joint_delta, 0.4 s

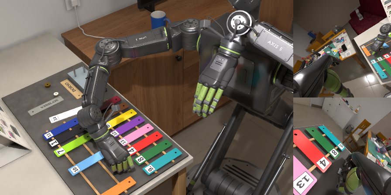R joints 85 41 -96 77 122 -61 -66, 519 -153 845, 0 -1 -100, -2 100 -1, 18, tips 17 24 107, 17 70 108, 6 43 74, -10 40 66, -22 39 60. L joints 131 36 -79 115 99 -101 81, 366 93 1191, 0 0 -100, -100 0 0, 96, tips 15 12 123, 21 -106 124, 4 -106 125, -13 -107 122, -28 -104 102. Torso joints 363. Base. Camera 1088 570 1945, -53 -54 -65, -67 74 -6

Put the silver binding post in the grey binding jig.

R504508500511496496504500t501500500i499500501m500500500r500500500l500500500 L501500501501501499501500 B500500500
